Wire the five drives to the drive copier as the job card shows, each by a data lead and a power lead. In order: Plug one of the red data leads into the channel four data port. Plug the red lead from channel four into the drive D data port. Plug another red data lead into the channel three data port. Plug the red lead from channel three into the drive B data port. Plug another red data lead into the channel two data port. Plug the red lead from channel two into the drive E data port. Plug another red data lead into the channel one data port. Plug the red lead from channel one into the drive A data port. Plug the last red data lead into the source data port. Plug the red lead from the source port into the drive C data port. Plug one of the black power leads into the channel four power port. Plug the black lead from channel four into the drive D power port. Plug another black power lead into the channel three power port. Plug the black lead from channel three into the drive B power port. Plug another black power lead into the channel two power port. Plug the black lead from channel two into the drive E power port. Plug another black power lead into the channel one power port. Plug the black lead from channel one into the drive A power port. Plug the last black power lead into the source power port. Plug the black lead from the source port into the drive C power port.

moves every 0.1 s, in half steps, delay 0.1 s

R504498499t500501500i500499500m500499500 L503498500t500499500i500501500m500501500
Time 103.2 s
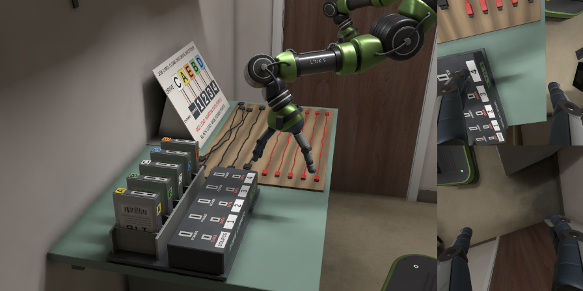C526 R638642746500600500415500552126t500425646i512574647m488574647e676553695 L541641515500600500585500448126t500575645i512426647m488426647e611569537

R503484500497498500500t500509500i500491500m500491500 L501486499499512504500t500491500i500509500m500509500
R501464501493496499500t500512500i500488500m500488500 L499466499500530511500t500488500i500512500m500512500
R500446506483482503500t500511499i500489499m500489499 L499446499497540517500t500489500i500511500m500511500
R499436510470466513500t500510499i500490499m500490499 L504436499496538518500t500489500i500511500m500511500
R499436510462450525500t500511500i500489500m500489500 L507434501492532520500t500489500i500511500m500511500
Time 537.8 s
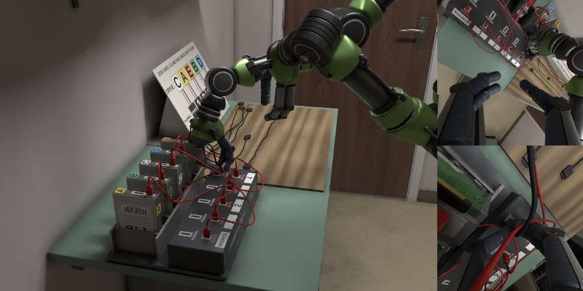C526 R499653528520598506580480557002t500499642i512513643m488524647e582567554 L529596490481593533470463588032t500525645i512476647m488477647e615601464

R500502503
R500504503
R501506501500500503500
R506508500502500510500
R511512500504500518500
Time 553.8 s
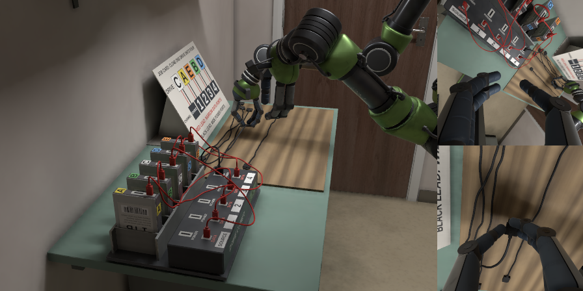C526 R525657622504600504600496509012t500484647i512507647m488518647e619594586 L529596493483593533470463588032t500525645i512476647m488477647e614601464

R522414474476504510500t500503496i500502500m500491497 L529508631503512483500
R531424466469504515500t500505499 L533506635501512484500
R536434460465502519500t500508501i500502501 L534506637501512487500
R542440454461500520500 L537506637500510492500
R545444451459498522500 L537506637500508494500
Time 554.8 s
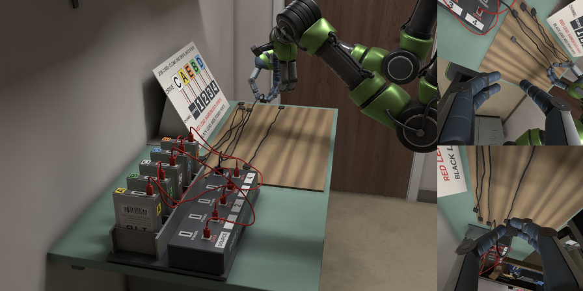C526 R537630606480591463597523504011t500485645i512508646m488520648e637599581 L543599547501594533478468592032t500525645i512476647m488477647e608599474

R550448446464498526500i500498499m500488496 L544502632503502514500
R552448447465498525500i500501501m500486495 L544502630504502518500
R547452451469498523500 L543500617504502518500
R540458458473498519500 L537500600504502518500
R529468470480498514500i500504501m500497499 L528500572503502514500
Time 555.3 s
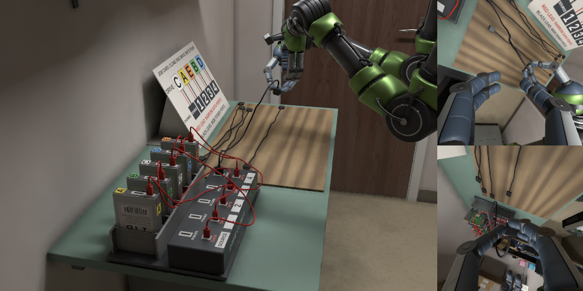C526 R548618594465572440591541496010t500484646i512506646m488518647e650601573 L552600576492594534483465592032t500525645i512476647m488477647e607598484

R517482480i500506501m500496499 L516500541
Ri500507501m500494499
Ri500504500m500491497
Ri500499500m500487497
Ri500497499m500485495
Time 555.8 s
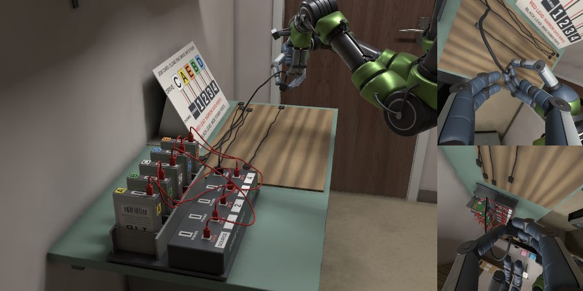C526 R550615591462566435589546494013t500485645i512512647m488519648e652601571 L554600583487593535486463592032t500525645i512476647m488477647e607597486

L503498497501500501500
hold
R503498497
R501498496
hold
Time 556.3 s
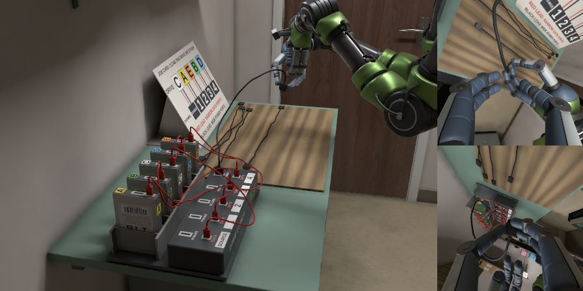C526 R550615591462566435589545494012t500484646i512509646m488517647e652601571 L554600583487592536486463592032t500525645i512476647m488477647e607597486

hold
hold
hold
L497520503
L494542509501500501500
L492562514501498501500
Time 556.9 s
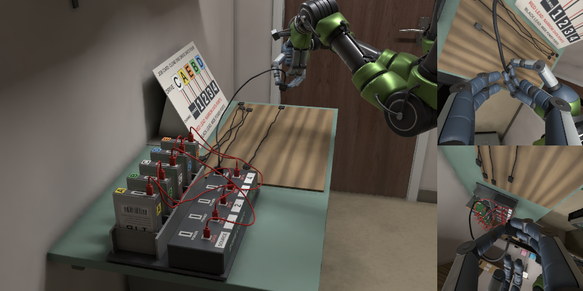C526 R550615591462566435589545494012t500484646i512509646m488517647e652601571 L554601584487592536486463592032t500525645i512476647m488477647e608597486

L490566516
L492558514
L493544510501500501500
L497528506
L499516501
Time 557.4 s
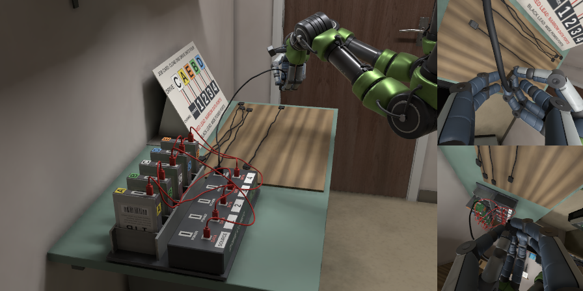C526 R550615591462566435589545494012t500484646i512509646m488517647e652601571 L552613587486592536486462591032t500525645i512476647m488477647e609598484

L500508500
hold
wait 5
L501498496
hold
hold
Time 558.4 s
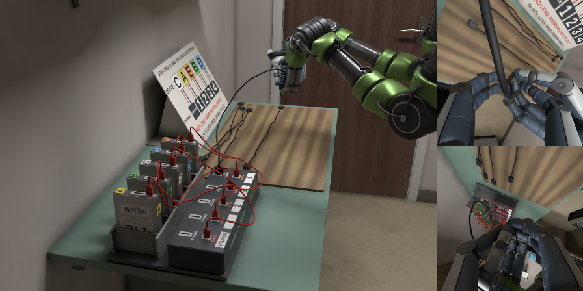C526 R550615591462566435589545494012t500484646i512509646m488517647e652601571 L551614587486592537486462591032t500525645i512476647m488477647e609598484

Lt500481499i500519498m500481500
Lt500471493i500527489
Lt500474492i500527488
Lt500480490i500518488
Ri500498500m500498499 Lt500471483i500524485
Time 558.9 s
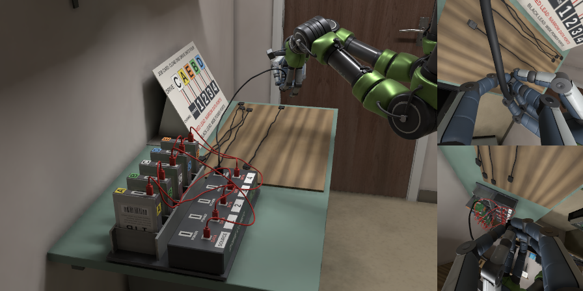C526 R550615590462566435589545494012t500484646i512510647m488517647e652601571 L551614587486592537486461591016t500508644i512492643m488459647e609598484

Rm500497498 Lt500469480
Li500525484
Rm500494497 Lt500475483i500529482
Rm500497499 Lt500477484
Rt500502500m500498500
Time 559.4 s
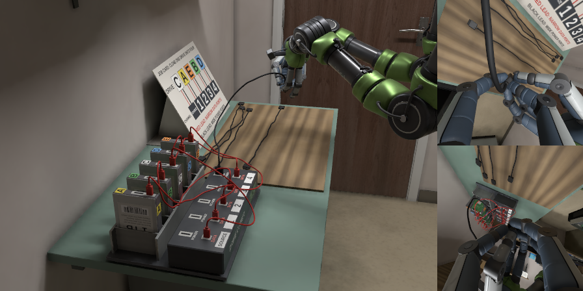C526 R550615591462566435589545494007t500488644i512508647m488517646e652601571 L551614587486592537486461591012t500502642i512488643m488458647e609598484

Rm500499500
hold
hold
hold
R503498500t500501500m500499500
R504498504t500499500m500499500
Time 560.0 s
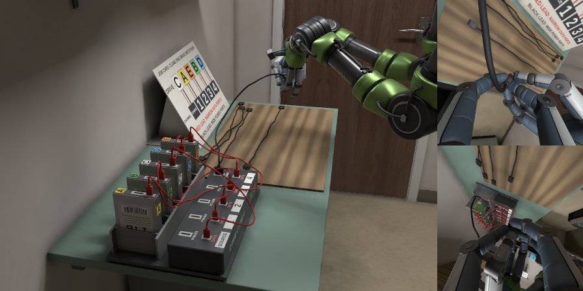C526 R550615591462566435589545494007t500489645i512508646m488518647e652601571 L551614587486592537486462591012t500502642i512488643m488458647e609598484

R507500513t500498500i500502500m500501500
R510500521t500497500i500503500m500503500
R510502527t500496500i500505500m500504500
R510502530t500490500i500514500m500509499
R512502531t500482500i500521500m500516499
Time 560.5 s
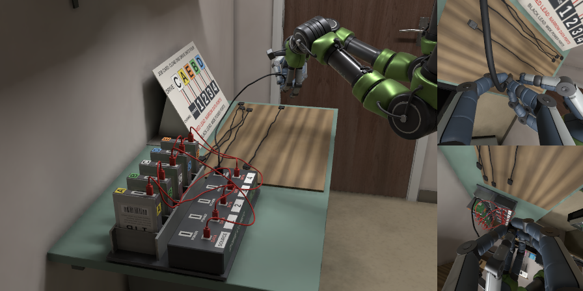C526 R551615594462566435589545494015t500485645i512512646m488522647e652601572 L551614587486592537486462591012t500502642i512488643m488458647e609598484

R512502531t500476500i500526500m500522499
R512502531t500479500i500522500m500519500
R512502528t500487500m500509500
R509502520m500501500
Ri500502500
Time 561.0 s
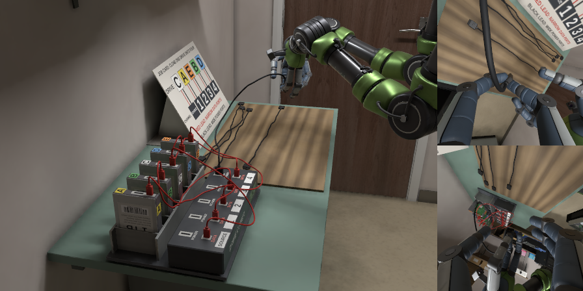C526 R553616601462566435589546494068t500458645i512541647m488544647e649601574 L551614587486592537486462591012t500502642i512488643m488458647e609598484

hold
hold
hold
R501490496507496501500t500509500i500492500m500492500 L469494481494496497500
R503484494513492504500t500512500i500488500m500488500 L434488464489492494500
R504478493520488505500t500512500i500488500m500488500 L402482449484488490500
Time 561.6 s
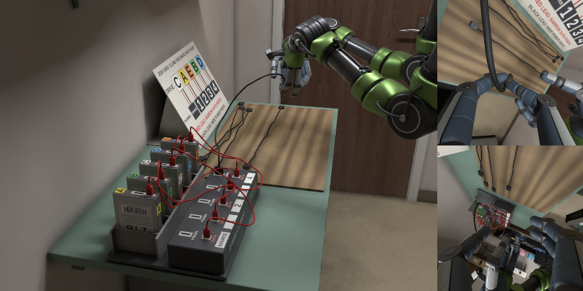C526 R554616602462567436589546495061t500461645i512539647m488539647e649601575 L549614586486593535485463592012t500502642i512488643m488458647e609598484

R504478490523486505500t500511500i500488500m500488500 L389478439484486487500
R504476490524486504500t500505499i500496499m500496499 L383476434484482485500
R506476491524486504500t500518494i500486496m500486496 L384474429486480483500
R508474491524486504500t500501500i500499500m500499500 L387472424487476479500
R508474491524486507500t500513496i500489498m500489498 L390472421490472476500
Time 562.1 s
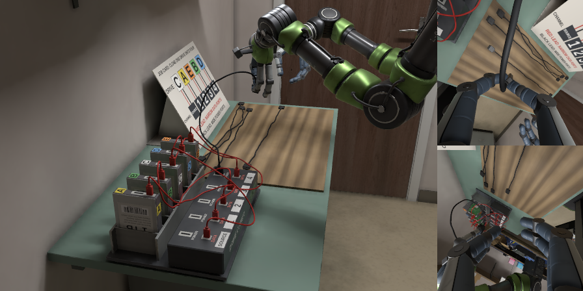C526 R555611601466576445587548513024t500481643i512522645m488522645e648601575 L524610572494597523469476592012t500502642i512488643m488458647e593593490

R507474490523486505500t500494503i500502502m500502502 L393472418491468475500
R507476490523486505500 L393472415494466475500
R507476490524488504500 L396472412494466475500
R507476490523488505500t500497501 L397474408494468477500
R508474491523488505500 L401478404491472480500
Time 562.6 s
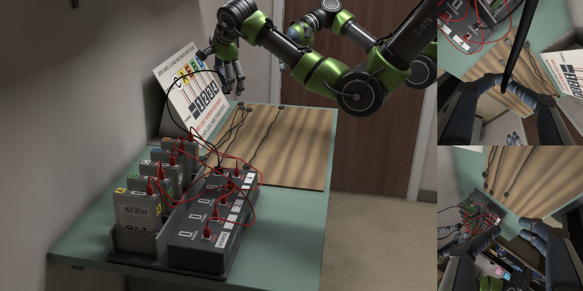C526 R556607600467583454583548527031t500475645i512523647m488524647e648601575 L505605558506598519448487584012t500502642i512488643m488458647e581587491

R508476491523486505500i500501500 L404482401490480485500
R507474493523486505500 L407488401487490490500
R507474493523486505500 L408494399484502496500
R508474491523488505500 L411498399479514502500
R508474491524486504500 L415502401473526507500
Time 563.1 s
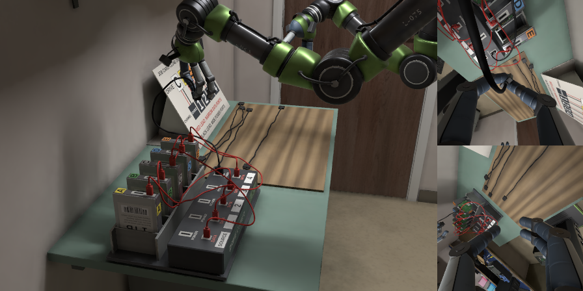C526 R557602599468588465578545542032t500475646i512524647m488524647e647601576 L485603538513598511440499580012t500502642i512488643m488458647e566578488

R510474493526488505500 L427508409466536509500
R510474493523486505500 L440522424461540509500
R508476494520490505500 L461554451466532506500
R507482496516492504500 L481588473
R506486497511494503500 L496602490
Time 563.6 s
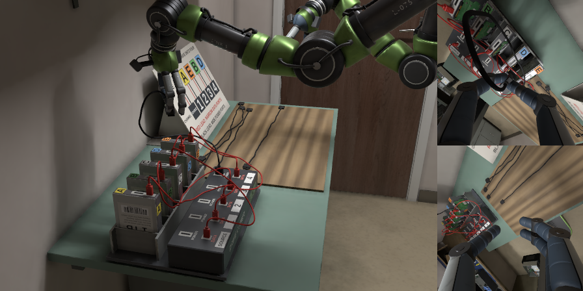C526 R558597598467592477573540556032t500475646i512524647m488524647e646601576 L471608522509599487459516590012t500502642i512488643m488458647e555568487

R506490497507496501500 L501598496
R504492496506496503500 L504582499
R504492496504496501500 L504564499
L503540497
L501518499
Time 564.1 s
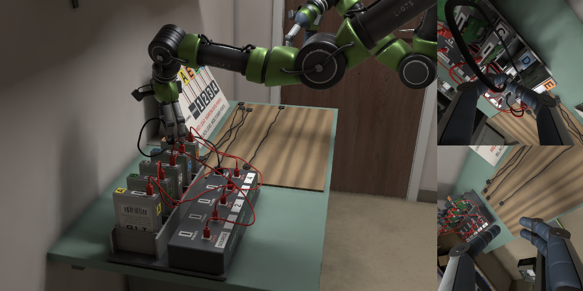C526 R559596597467592481570538560032t500475646i512524647m488524647e646601576 L471627521508598484460518590012t500502642i512488643m488458647e556569487

hold
hold
hold
L503502500500502500500
L504506501
L506508503
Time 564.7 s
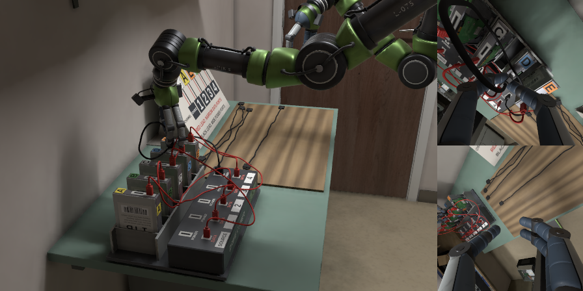C526 R559596597467592481570538560032t500475646i512524647m488524647e646601576 L471628521508598484460518590012t500502642i512488643m488458647e556569487

L506508503
L504510501
L504508501
L503506500
hold
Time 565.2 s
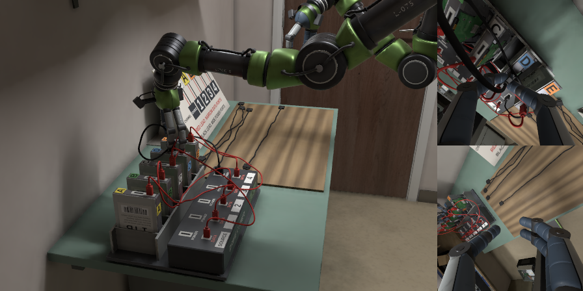C526 R559596597467592481570538560032t500475646i512524647m488524647e646601576 L471630522508598484461518590012t500502642i512488643m488458647e556570487

hold
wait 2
L501500499
hold
hold
L503500497
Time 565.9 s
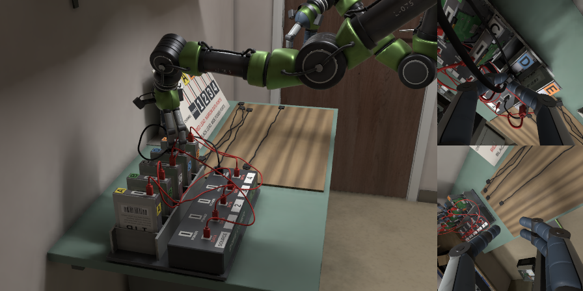C526 R559596597467592481570538560032t500475646i512524647m488524647e646601576 L471630522508598484461518590012t500502642i512488643m488458647e556569487

hold
hold
L501500499
hold
L499500499
hold
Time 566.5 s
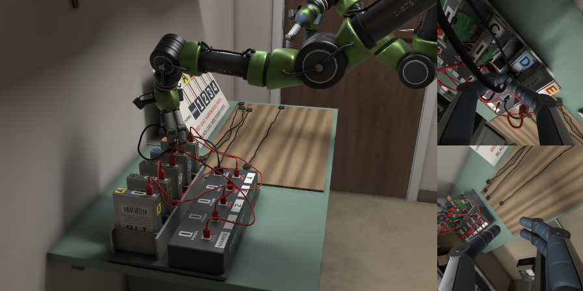C526 R559596597467592481570538560032t500475646i512524647m488524647e646601576 L471631522508598484461518590012t500502642i512488643m488458647e556569487

L497500500
hold
L499500499
hold
L501504499
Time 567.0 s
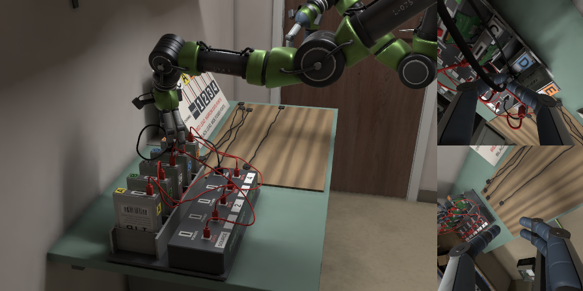C526 R559596597467592481570538560032t500475646i512524647m488524647e646601576 L470631522508598484461518590012t500502642i512488643m488458647e555568487

L501506499500502503500
L504508499503502511500
L508512497506500520500
L513514496509500528500
L515516493509500531500
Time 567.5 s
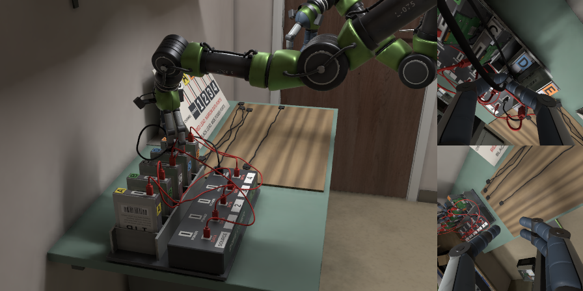C526 R559595597467592481570538560032t500475646i512524647m488524647e646601576 L471631522503599485461515591011t500501641i512487643m488458647e558571487

L513518493506500525500
L508520494
L507524496
R499500499 L504526496
L504528496500500494500
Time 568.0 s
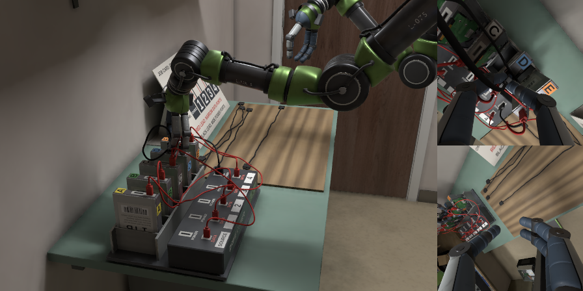C526 R559595597467592481570538560032t500475646i512524647m488524647e646601576 L472632522488599489459505591011t500501641i512487643m488458647e567580484

L506528494498500490500
L506528494498500484500
L506524494497500483500
L507522493497500486500
L507522493497500489500
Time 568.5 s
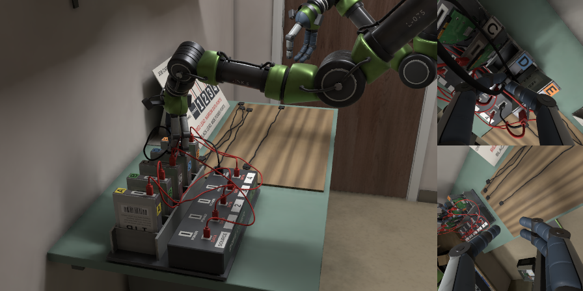C526 R559596597467592481570538560032t500475646i512524647m488524647e646601576 L472633522493599488459509591011t500500640i512486643m488458647e563577485

hold
hold
hold
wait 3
R497498497
hold
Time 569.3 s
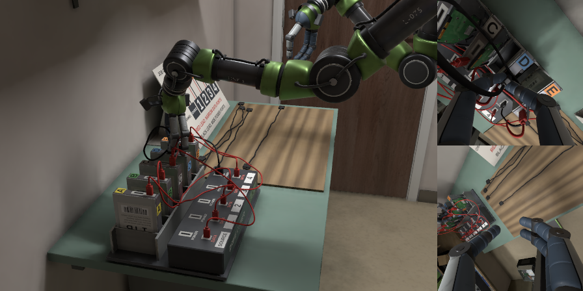C526 R559596598467592480570538560032t500475646i512524647m488524647e646601576 L472633522496599487460511591011t500500640i512486643m488458647e562576485

hold
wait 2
L507514493
L507506493
L507498493
L507492493
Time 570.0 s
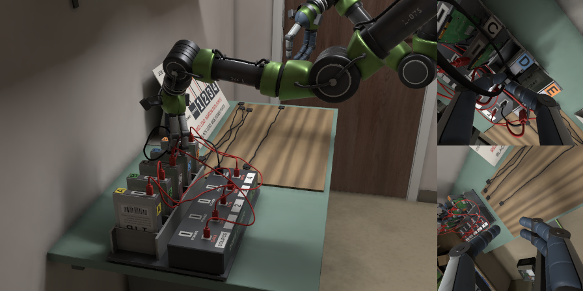C526 R558596598467592480570538560032t500475646i512524647m488524647e645601576 L472633522497599487460511591011t500500640i512486643m488458647e563576485

L507492493
L508492494
hold
hold
hold
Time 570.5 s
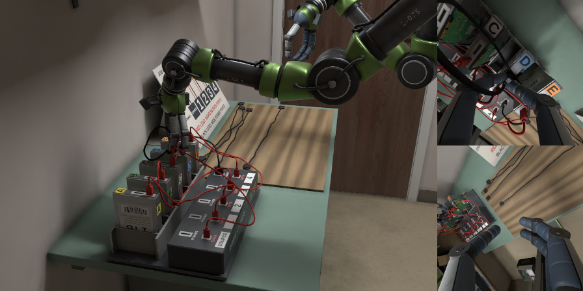C526 R558596597467592480570538560032t500475646i512524647m488524647e646601576 L472632522497599487460511591012t500501641i512487643m488458647e563577485

hold
hold
R506500497
R507498498
R507498498
hold
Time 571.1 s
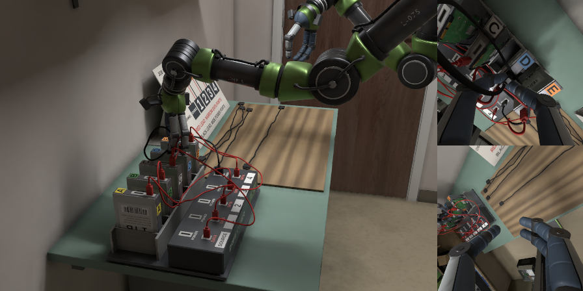C526 R558596597467592480570538560032t500475646i512524647m488524647e646601576 L472632522497599487460511591012t500501641i512487643m488458647e563577485

hold
hold
L506496497t500512502i500489503m500515500
L506498497t500546503i500471503m500507500
L506500497t500553502i500459502m500497500
Lt500537500i500473501
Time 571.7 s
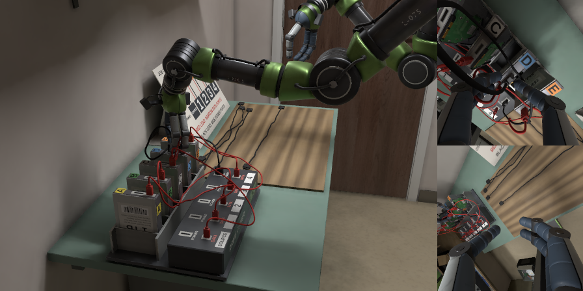C526 R559595597467592481570538560032t500475646i512524647m488524647e646601576 L472632521497599487460511591042t500527645i512471647m488466647e563577485

Lt500509500i500489499
L500498500t500497501
L501486499t500494501i500502500
L503474497t500495500i500504500
L503464497t500497500
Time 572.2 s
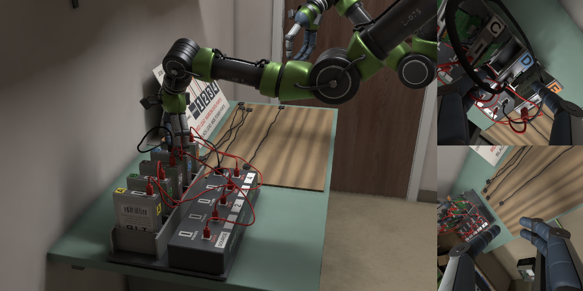C526 R559596597467592481570538560032t500475646i512524647m488524647e646601576 L472632522497599487460511591072t500545645i512454646m488458647e563577485

R504498496 L503456497t500499500i500503500
R500500489 L501430499
R494500477500500497500 L501402499
R490500465499500496500 L503376500501500501500
R487500454499500496500 L506368497504498501500
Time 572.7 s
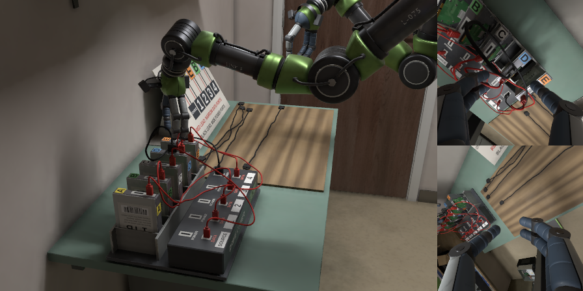C526 R558596595468593480571537560032t500475646i512524647m488524647e646601576 L472616521497599487460511591069t500543645i512458646m488458647e562576485

R478500425498498493500 L518388490510490504500
R469500397497498492500 L535420478517480505500
R461500373497498492500 L558460467516470504500
R461500362498500493500 L570486457511464500500
R461500359 L581502451506462497500
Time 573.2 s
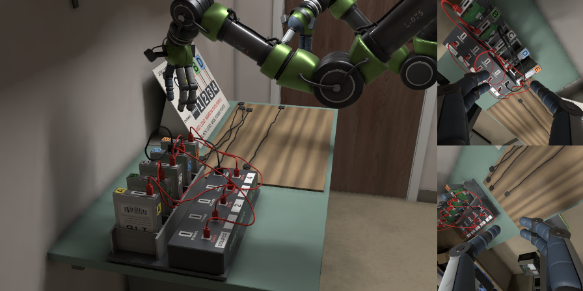C526 R551596575474594479572534560032t500475646i512524647m488524647e645601574 L479601517495600495447502585069t500543645i512458646m488458647e567581482

R463498358500502500500 L586508449501460496500
R464498356500502506500 L590512448499458496500
R467498359502502510500 L590512448497458494500
R471498369502502513500 L584512451497460494500
R477498389502500513500 L573508457499466496500
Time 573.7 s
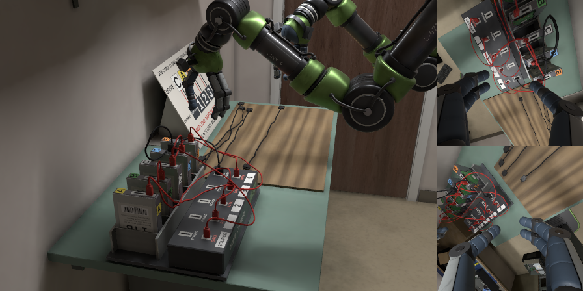C526 R544596549472594481573534560032t500475646i512524647m488524647e643600571 L495603508499600495427503569069t500543645i512458646m488458647e579589478

R485498424502500510500 L551506471500476497500
L528502485499488499500
hold
hold
hold
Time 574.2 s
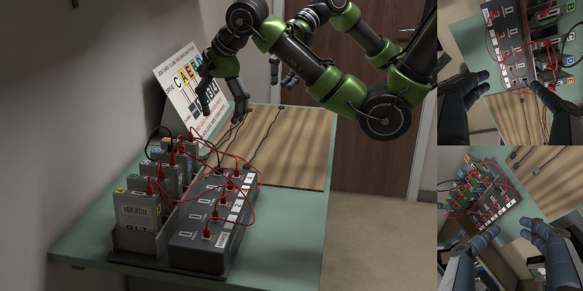C526 R541596537467593482571537560032t500475646i512524647m488524647e642600569 L503604503501600494419504558069t500543645i512458646m488458647e587593475

hold
R504498499
hold
hold
L504500501
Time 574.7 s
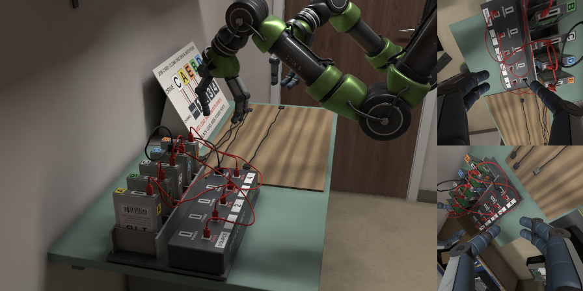C526 R541596537467593481571537560032t500475646i512524647m488524647e642600569 L503604503501600494419504559069t500543645i512458646m488458647e587593475

hold
hold
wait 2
B500494500
B500483500
B500470501
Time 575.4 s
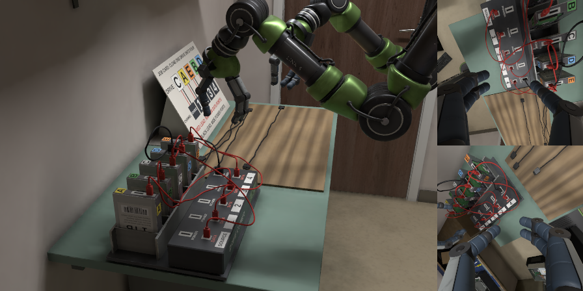C526 R541596538467593482571537560032t500475646i512524647m488524647e643600572 L503604504501600494419504559069t500543645i512458646m488458647e588593478

B500459501
B500450500
B500443500
B500438501
B500436501
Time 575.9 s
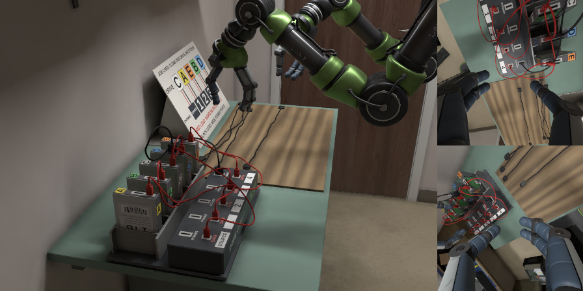C526 R548596560467593481571537560032t500475646i512524647m488524647e648600592 L509604526501600494419505558069t500543645i512458646m488458647e593593498

B500437501
B500440501
B500446501
B500453500
B500462500
